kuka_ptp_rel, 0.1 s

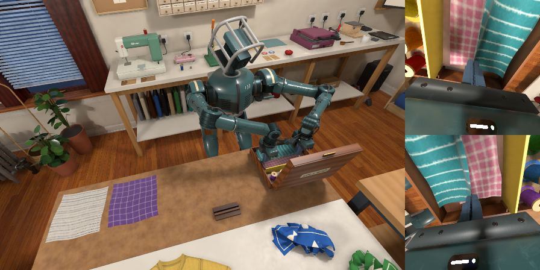R joints 105 1 -111 86 -73 71 -10, 420 65 42, 0 0 -100, 100 0 0, 2. L joints 84 59 -86 112 86 -91 -36, 423 258 41, 0 2 -100, -100 0 0, 2. Torso joints 244. Base. Camera 981 -369 864, -71 13 -69, 23 97 -6

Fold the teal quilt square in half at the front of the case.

R: PTP_REL {A1 -0.45, A2 -0.23, A3 -0.07, A4 -1.37, A5 0.00, A6 0.18, A7 -1.03}
R: GRIP(5.4)
L: PTP_REL {A1 -0.16, A2 -0.59, A3 -0.02, A4 -1.24, A5 -0.16, A6 0.15, A7 -0.64}
L: GRIP(0.0)
